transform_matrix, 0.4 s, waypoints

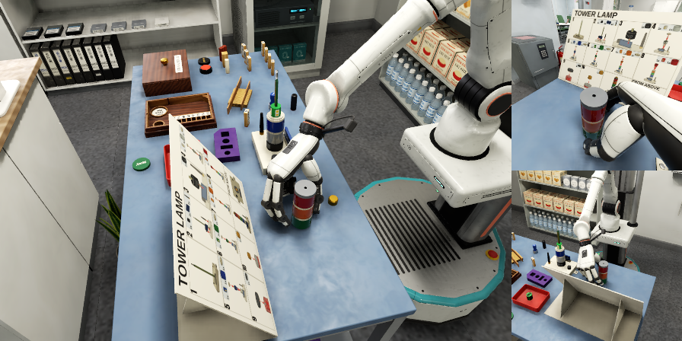R 640 152 28, -8 49 -87, 99 15 -1, 63, tips 21 25 176, 34 109 178, 9 109 178, -14 57 94, -30 55 85. Base. Camera 862 634 710, -16 -68 -71, -97 24 -2
matrix: -0.122 0.989 -0.080 0.640 0.857 0.145 0.494 0.152 0.500 -0.008 -0.866 0.028; gripper: 0.063; thumb: 0.021 0.025 0.176; index: 0.034 0.109 0.178; middle: 0.009 0.109 0.178; ring: -0.014 0.057 0.094; little: -0.030 0.055 0.085
base: 0.000 0.000 0.000

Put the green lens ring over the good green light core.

matrix: -0.122 0.989 -0.079 0.640 0.856 0.145 0.496 0.156 0.502 -0.007 -0.865 0.028; index: 0.034 0.108 0.178; middle: 0.009 0.108 0.178; little: -0.030 0.056 0.085
